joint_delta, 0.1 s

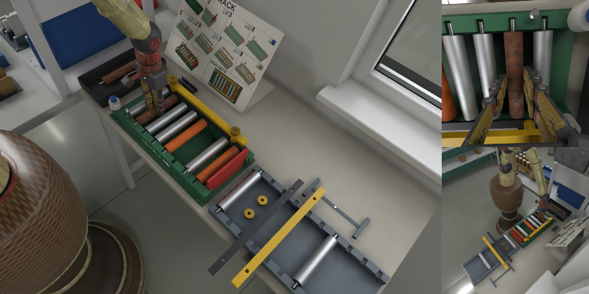R joints 10 18 41 94 1 28 0, 536 -83 859, -1 1 -100, 18 98 0, 29. Torso joints 263. Camera 58 -618 1694, 48 27 -84, 57 -82 6

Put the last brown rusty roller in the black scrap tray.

R500516483481498552502489
